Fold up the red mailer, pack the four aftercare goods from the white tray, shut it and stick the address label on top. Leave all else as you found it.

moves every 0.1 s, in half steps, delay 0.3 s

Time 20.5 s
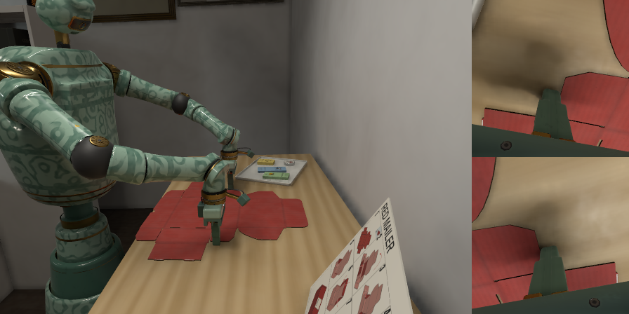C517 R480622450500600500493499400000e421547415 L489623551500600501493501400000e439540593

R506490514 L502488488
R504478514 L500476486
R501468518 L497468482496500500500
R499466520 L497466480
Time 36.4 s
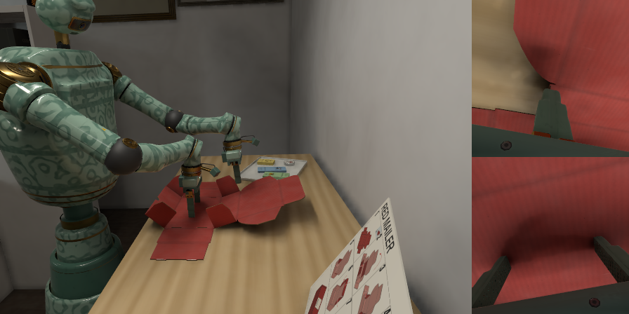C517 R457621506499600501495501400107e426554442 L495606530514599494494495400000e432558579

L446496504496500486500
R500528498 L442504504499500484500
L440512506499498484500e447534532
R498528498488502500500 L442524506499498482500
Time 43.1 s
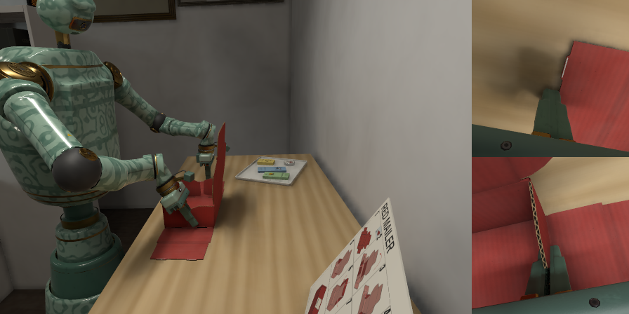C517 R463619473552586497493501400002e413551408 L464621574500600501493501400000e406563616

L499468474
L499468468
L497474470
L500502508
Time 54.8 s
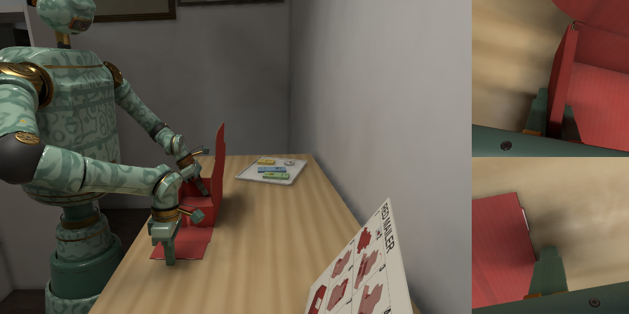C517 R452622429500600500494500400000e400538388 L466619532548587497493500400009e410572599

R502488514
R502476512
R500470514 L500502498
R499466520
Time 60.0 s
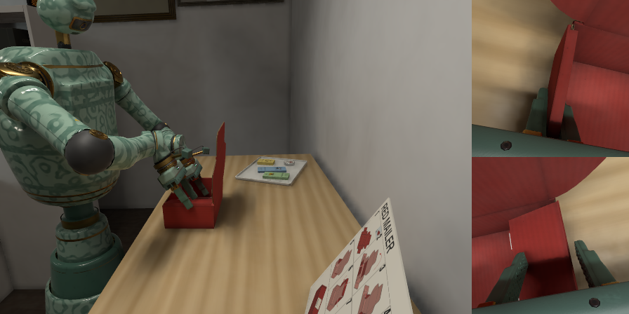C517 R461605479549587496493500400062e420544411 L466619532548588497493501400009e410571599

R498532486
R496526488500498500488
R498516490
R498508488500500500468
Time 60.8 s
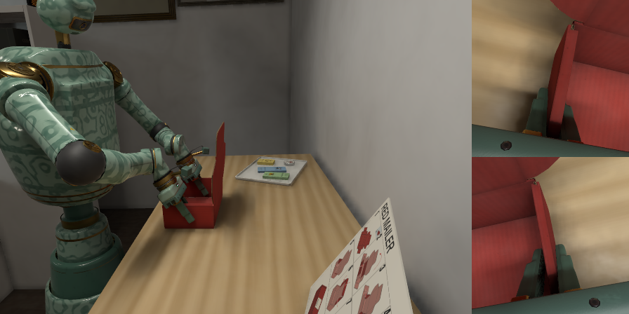C517 R460615474550587498494501400010e416547408 L466619532548588497493501400009e410571599

hold
hold
R500512502498500502508
R500524502e504506510
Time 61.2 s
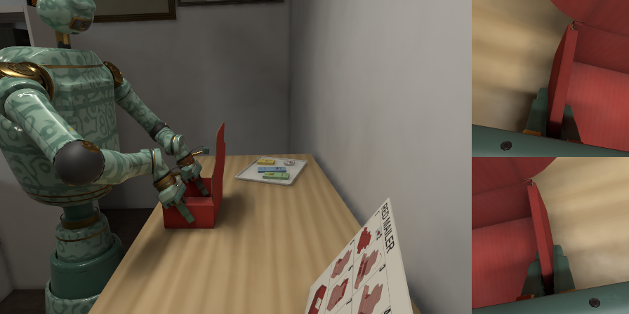C517 R461615473550587497494501400008e416547408 L466619532548588497493501400009e410571599

R498534502e504510512
R498536502498500502508
R498532500
R500530500494500500500
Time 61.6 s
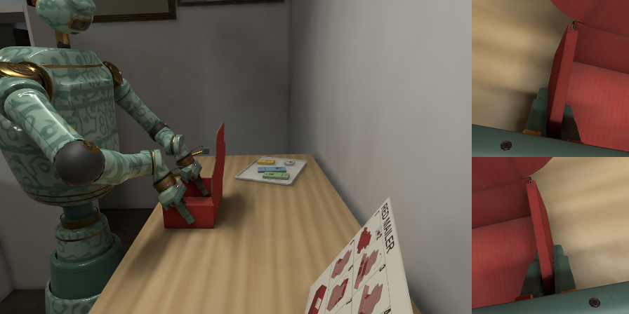C517 R461617473551586497493501400009e416547408 L466619532548588497493501400009e410571599

R502528500
hold
hold
R504520498492500494540 L502510502504500496540
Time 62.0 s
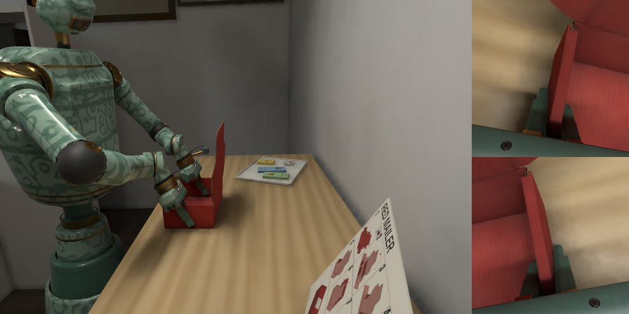C517 R460619473547588496493499400010e416548409 L466619532548588497493501400009e410571599

R504518496488500494500 L502514504512500494540
R502516492482500495500 L504516510518500495539
R502518490476500495500 L502518512522500495500e505504482
R504518488476500493500 L502518512522500495500
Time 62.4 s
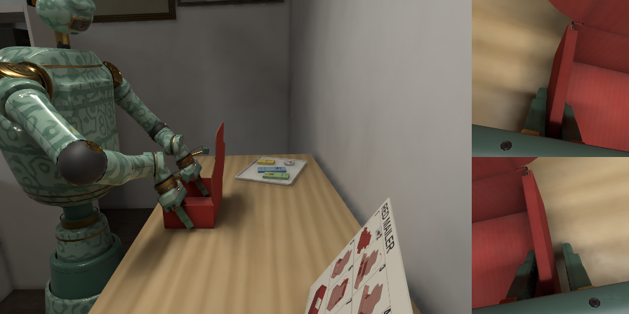C517 R460619473547588494494496400050e417548410 L466619532549587500493505400042e410572598

R502518490478502495500 L502518510518500497500
R502518492 L502518508512498494500
hold
R504518498
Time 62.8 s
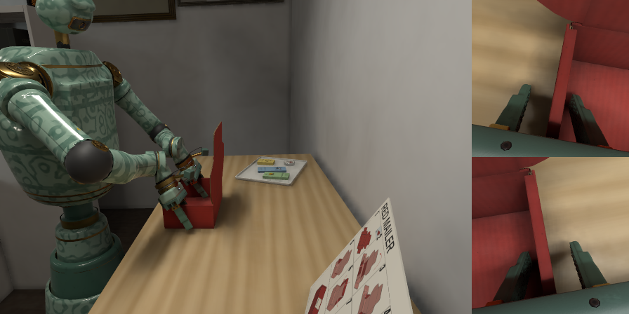C517 R460619471546587482495482402050e419549414 L466619534549586512492518402050e412572594

hold
hold
R504500502500502492500 L502498498496500494500
R502478504506502492500e498490488 L500476496490500496500
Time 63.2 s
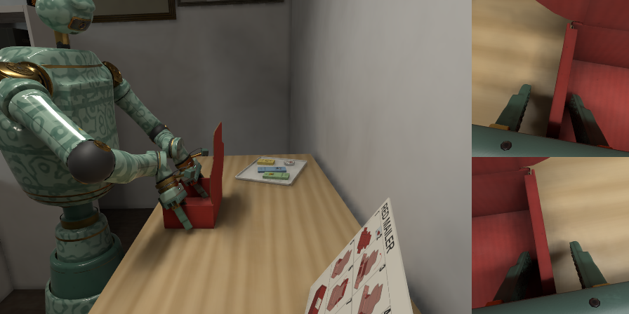C517 R460619471546587481495481402050e419549414 L466619535549586514493520402050e411573593

R492446506512502492500e499476476 L490442496486498496500
R480418507516502495500e495468464 L474414497484500497500
R472402501518498499500e488458452 L470402511484508503500
R474402489516488503500e482446441 L473408531490516514500
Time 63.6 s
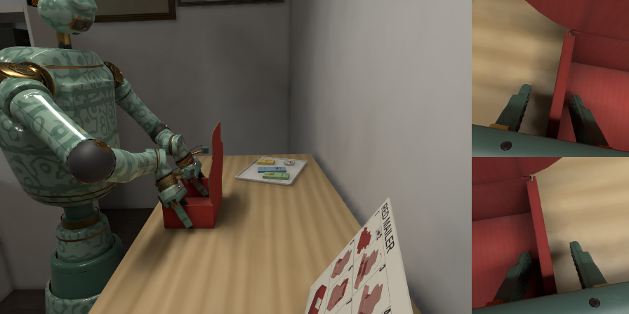C517 R459613472548587486494487401050e419546411 L465613534549587508493513401050e411572596

R483430467503462516500 L486442572505536528500
R492462446489438528490 L500480608519550539500
R498476434483426531500 L510498624517530539500
R499478424481424533500 L516508629509498532500
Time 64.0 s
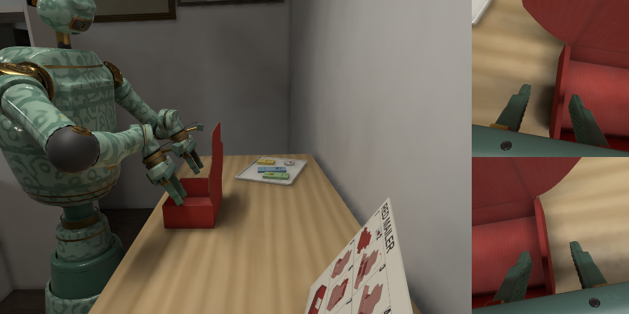C517 R454594468544590500509496400050e415535398 L460595542539592496477506403050e411566607

R499476420481424533500 L520514629499466522500
R499474422483424533500 L522518629495442516525
R499476424483428531500 L524522629496436514500e467474541
R498478430485434528500 L526524625496436512500e471480529
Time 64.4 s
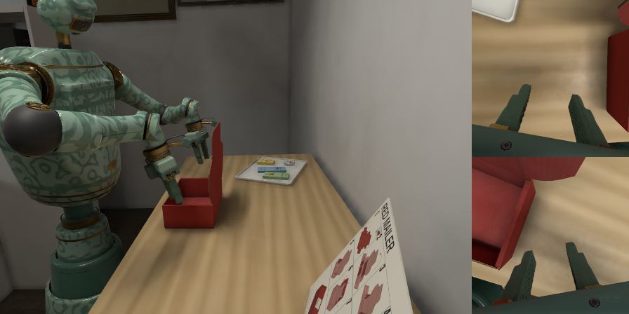C517 R453589452520598506563492422040e406523387 L463597570517599501475505403050e408553624

R499486456491460518500 L526524625496436512500
R498494486496486508500 L524522623496438510500
L520520607496446510500
R500500500 L515516585498458508500
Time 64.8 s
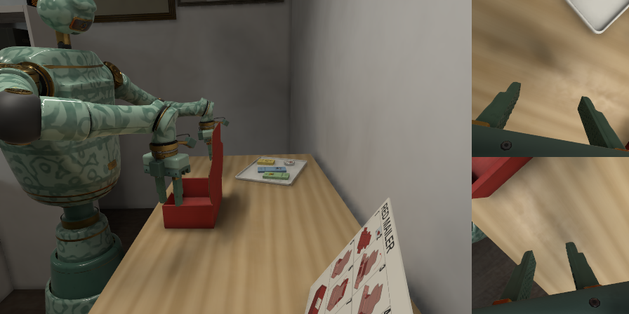C517 R453585439500600501591500458040e405518385 L469601598506600502523501403075e402548631

L508508546500476504500
hold
hold
hold
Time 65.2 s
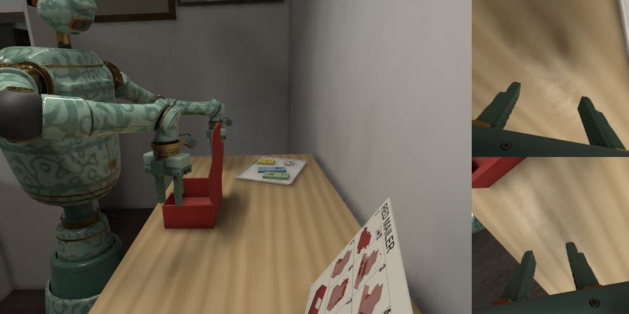C517 R453585439499600500591501460040e405518386 L472605616499600500553500415075e402545633

L500500500
hold
B500502498
B500508492
B500515483
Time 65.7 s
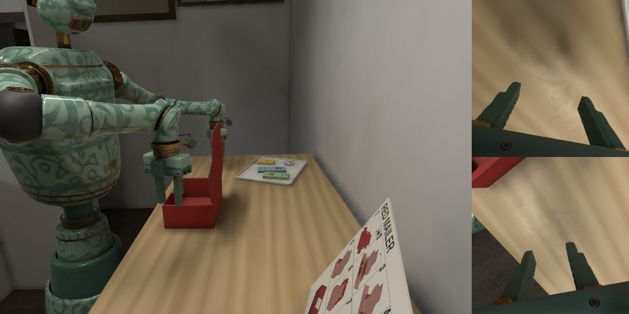C517 R453585439499600500591501459040e405518386 L472605616500600501553501415075e402545633

B500523474
B501531466
B502537458
B502542452
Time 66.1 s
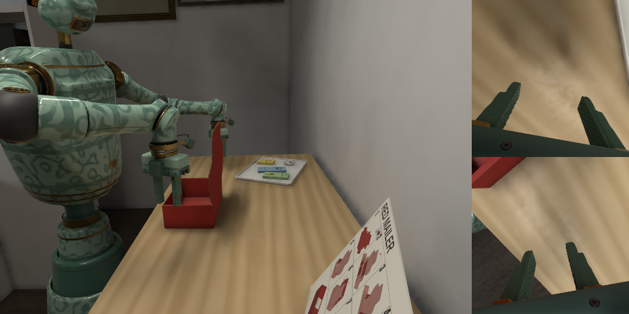C517 R451585440499600500590501456040e399518390 L476605616500600501550501413075e409545637

B502547447
B502550444
B502553440
B502553440
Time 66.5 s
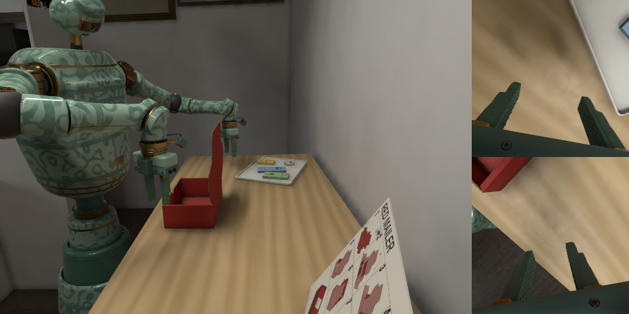C517 R443585444499600500583501444040e384518402 L492605616500600501538501407075e429545645

B503553440
B503552441
B502549446
B501545450
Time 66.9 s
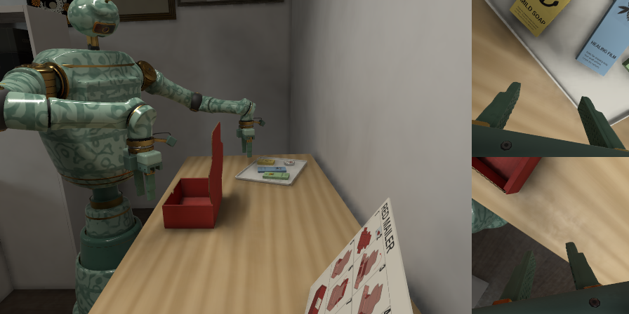C517 R432585452499600500571501430040e367518422 L512605612500600501520501402075e456545652

B501540455
B501533463
B501527470
B501519479
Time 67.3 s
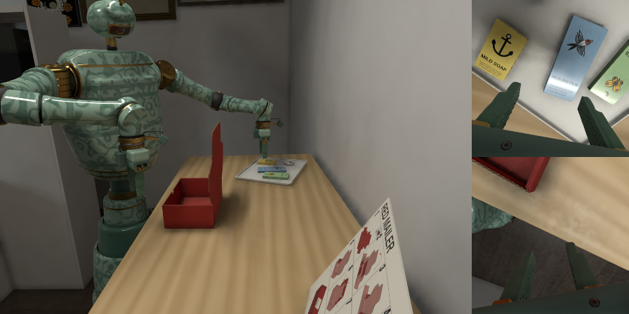C517 R425585461499600500559501419040e356518440 L530605605500600501504501400075e480545654

B500511488
hold
hold
L498498500
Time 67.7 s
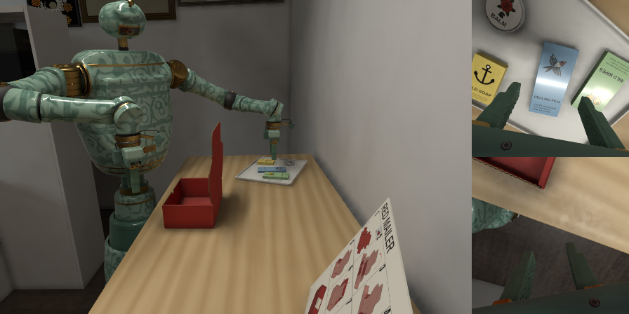C517 R422585465499600500552501415040e352518449 L538605600500600501495501400075e490545653

hold
hold
hold
hold
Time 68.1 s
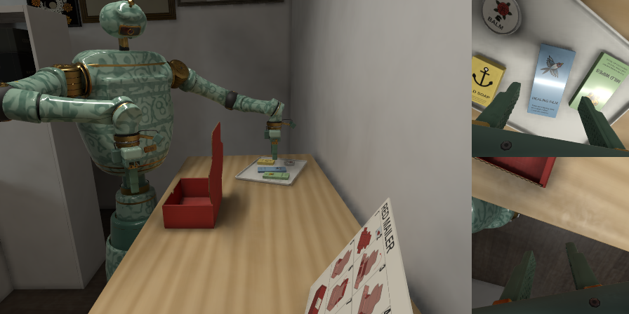C517 R421585465499600500552501414040e352518449 L538605600500600501495501400075e490545654

L502526500
L502552500498502500500
L500556500
L500550502
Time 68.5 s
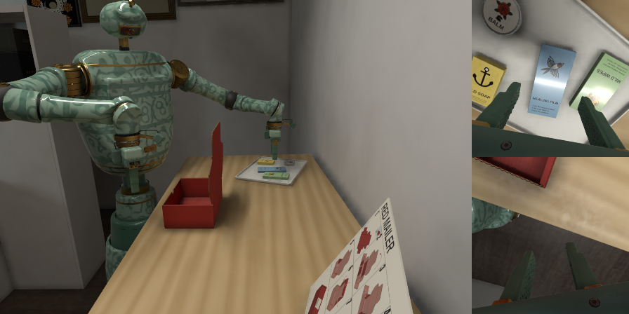C517 R421585465499600500552501414040e352518449 L539605600500600501495501400075e490546653

L500540500
L498530500
L498520500
L500512500
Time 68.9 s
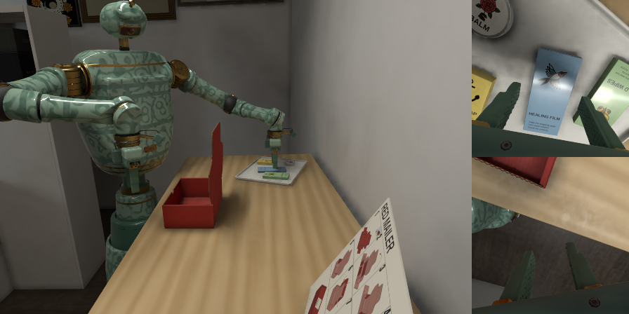C517 R421585465499600500552501415040e352518449 L539617600500600500494500400075e488551650

hold
hold
L500500500500500500460
L500500500500500500460
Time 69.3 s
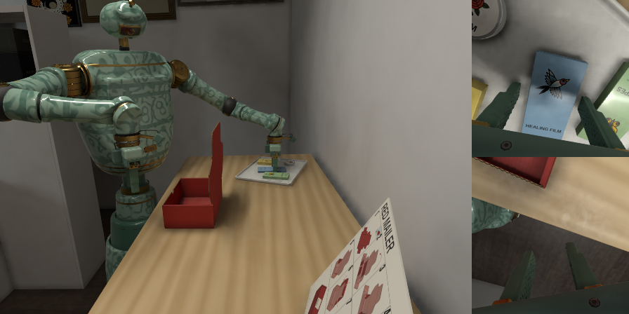C517 R421585465499600500552501415040e352518449 L539621600500600500494500400075e488553649

L500500500500500500460
L498502500498500500490
L498502500498500500490
L500502500500500500490
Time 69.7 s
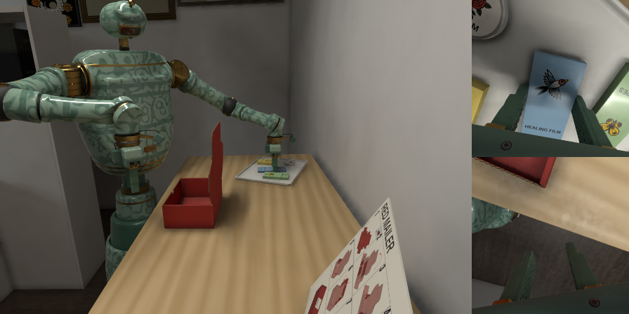C517 R421585465499600500552501414040e352518449 L539621600500600501494501400055e488553649

hold
hold
hold
hold
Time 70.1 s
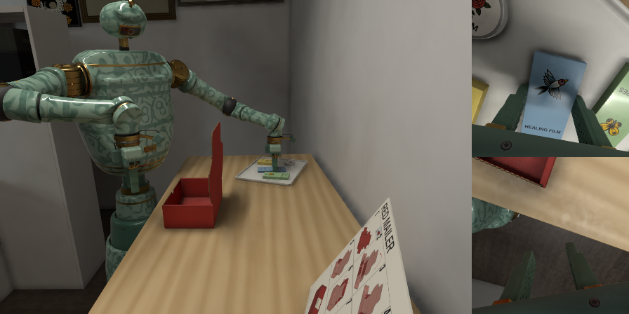C517 R421585465499600500552501415040e352518449 L539621600500600500494500400055e488553649

L498464500
L490426496498502500500
L465410481500514500500
L433414462500530500500
L408436447500542500500
L392462438500546502500
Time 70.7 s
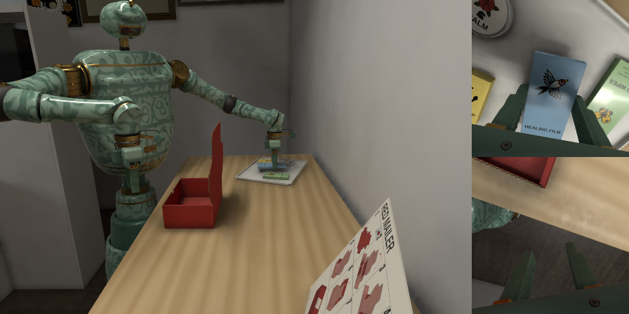C517 R422585465499600500552501415040e352518449 L537611599501600500492500400055e489547654

L384476434500550502500
L384478436500554502500e503522468
L382480440500562502500e503528460
L378482444500570500500e504528452
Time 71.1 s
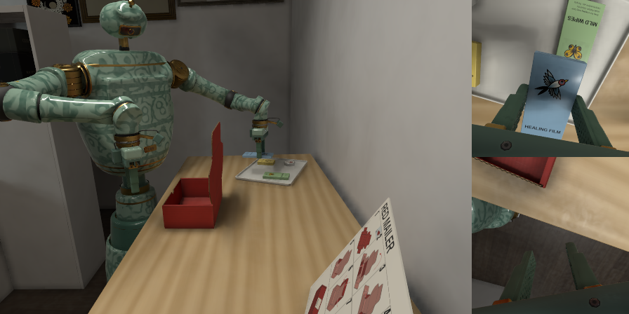C517 R421585465499600500552501414040e352518449 L516600587501600500462500408055e490546654

L380486452500580500500e502528448
L385490458500586500500e500530442
L394494450500588500500e499534424
L404496435500586502500e497534404
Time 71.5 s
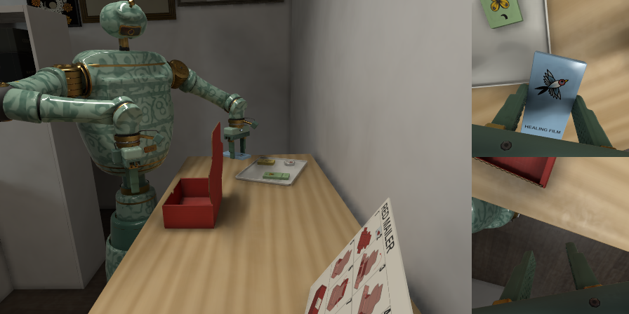C517 R422585465499600500552501415040e352518449 L490596574501600500422500437055e491552644

L425496409500562502500e494526382
L446498388500532500500e488516368
L466498375500514500500e478510367
L480498367e468502375
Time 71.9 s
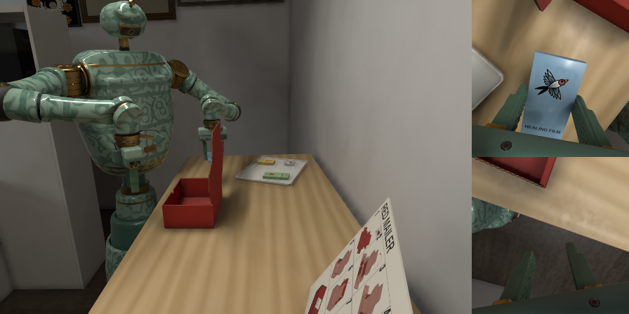C517 R421585465499600500552501415040e352518449 L468595561500600500400500497055e490559623

L488498368e468486383
L492500370e460484391
L492500368e444488392
L492504368
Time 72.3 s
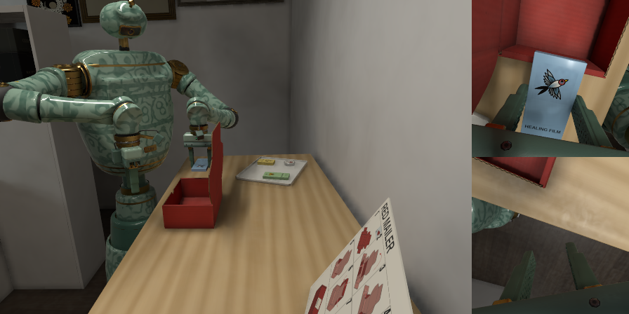C517 R422585465499600500552501415040e352518449 L461595533500600502400500508055e484558594

L494522378
L493548396496498500500
L496582434
L501604474
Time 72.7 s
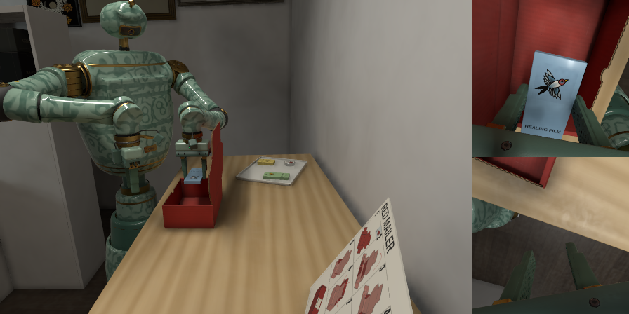C517 R421585465499600500552501414040e352518449 L460596504500600502400499508055e469553570

L502594496
L502568502
L504536502
L502512502
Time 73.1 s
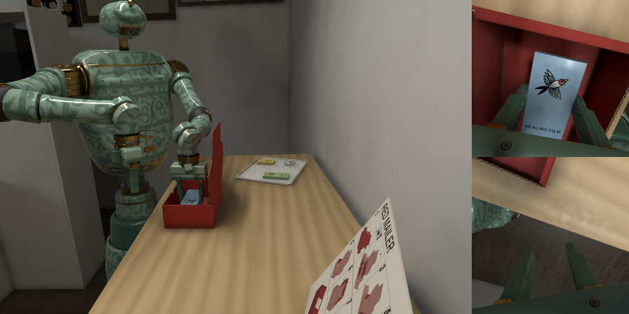C517 R421585465499600500552501415040e352518449 L459615492500600501400500508055e458553563

L502502502
hold
L500500500500500500517
L500500500
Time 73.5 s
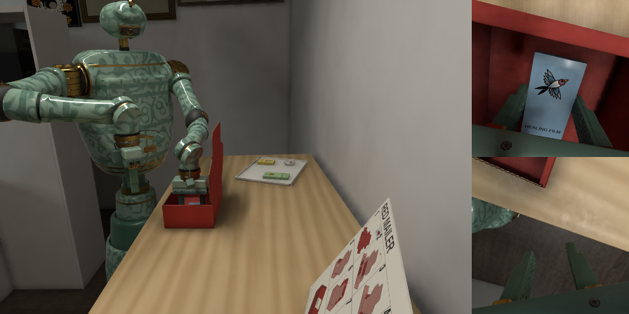C517 R421585465499600500552501415040e352518449 L459621492500600500400500507055e457554563

hold
hold
L500492502
L500456502
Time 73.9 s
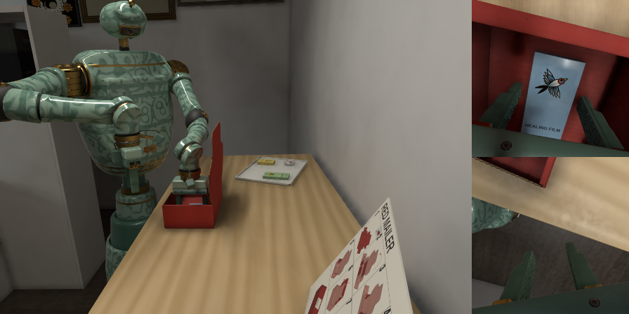C517 R421585465499600500552501415040e352518449 L459621492500600500400500507072e457554563

L500416502
L502390512e536484509
L503388528500498500500e545486518
L506426570502490500500e556514550
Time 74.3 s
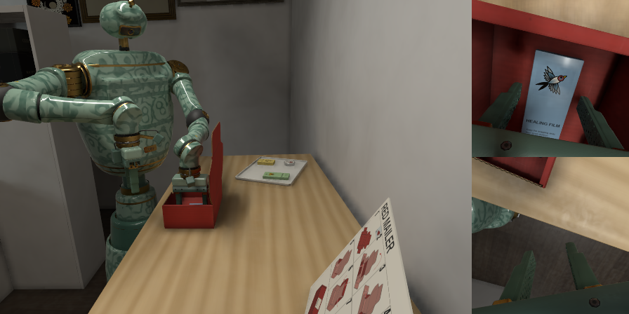C517 R421585465499600500552501415040e352518449 L459615492500600500400500507072e460554564

L508468612502482500500e569532586
L510490630502482500500e573528604
L508496634502482500506e569516606
L506500636504482502500e564506610
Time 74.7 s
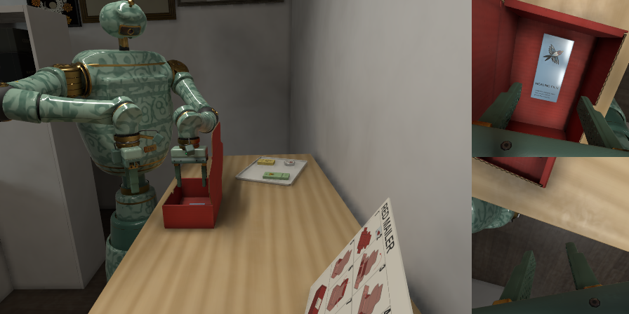C517 R421585465499600501552501415040e352518449 L460596503500600499400500502072e473556576

L508502634504482502500e554496612
L512502636504480502500e544492620
L520500633504478502500e534488623
L544500622504478502500e524484627
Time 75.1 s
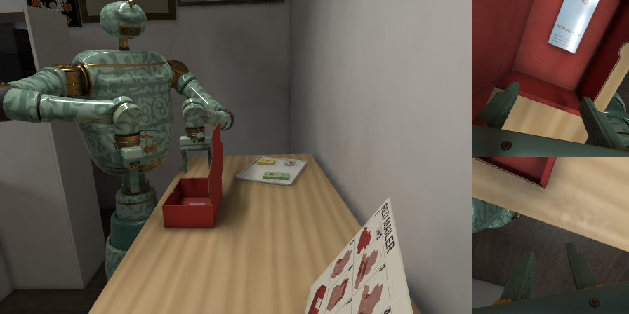C517 R421585465499600501552501415040e352518449 L461595532501600498401501488078e487559601

L571502604504478502500e512480626
L600504567502480500500
L621506532502480500500
L629512518502474500500
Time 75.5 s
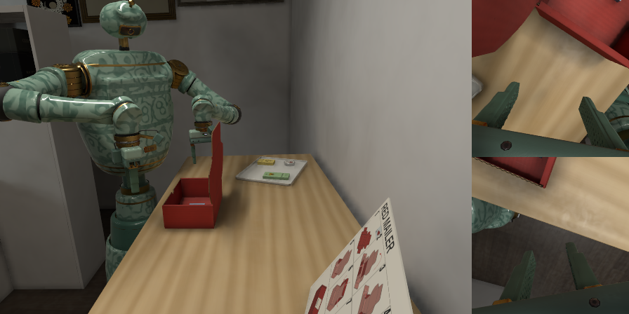C517 R421585465499600501552501415040e352518449 L469595559500600499404500472078e491556629

L631516518502464500500e501492520
L627520526502446500500e500496514
L625522532500432498500e502496508
L625524536500426498500e502496502
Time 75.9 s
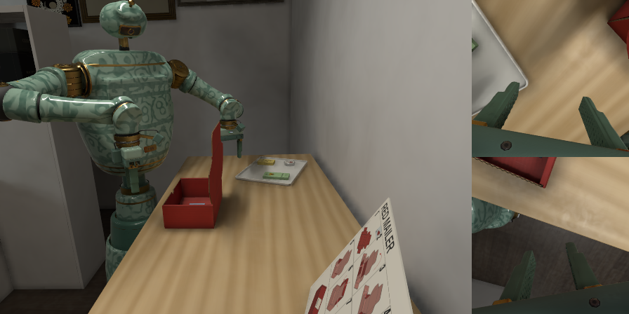C517 R421585465499600500552501414040e352518449 L495597567500600500411500454078e492553638

L623526538500426498500
L605522533500438498500
L583518527500450498500
L546510514500472498500
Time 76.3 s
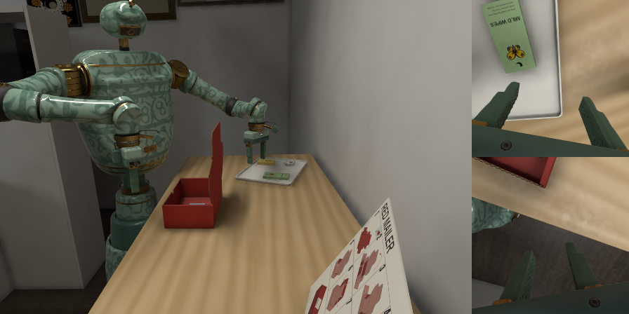C517 R421585465499600500552501415040e352518449 L523602574499600500445499417078e493551638

hold
hold
hold
hold
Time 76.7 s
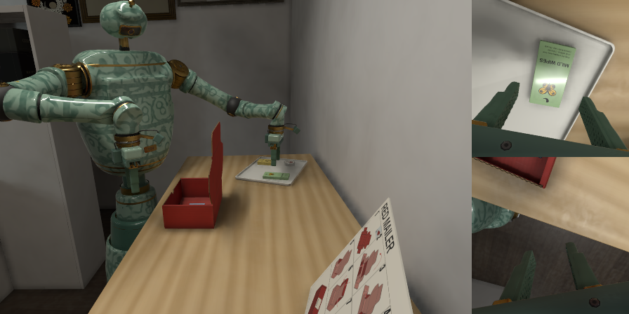C517 R422585465499600500552501415040e352518449 L538605579499600500472500404078e494551635

hold
L498500502
L496498500
L496498500
hold
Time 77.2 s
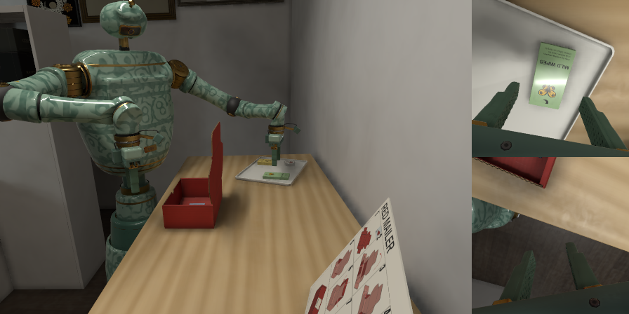C517 R421585465499600500552501415040e352518449 L538605579500600500472500404078e494551636

hold
L502526500
L504550498
L504556498
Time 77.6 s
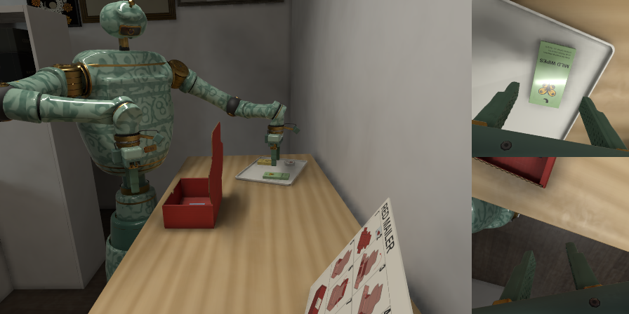C517 R421585465499600500552501415040e352518449 L537605579500600500472500404078e494551636

L502550500
L498540500500500498500
L498528500
L500520500
